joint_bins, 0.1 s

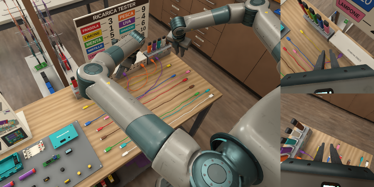R joints 93 34 -104 95 -105 93 -45, 667 -277 122, 12 -37 -92, -96 -30 0, 24. L joints 89 15 -101 79 -109 89 -62, 736 117 110, 24 30 -92, 79 -61 1, 19. Torso joints 793. Base. Camera 90 423 876, 49 -35 -80, -57 -82 1

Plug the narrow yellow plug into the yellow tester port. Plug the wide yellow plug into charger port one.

126 124 129 120 130 129 131 47 128 135 128 130 129 130 136 38 128 128 128 128
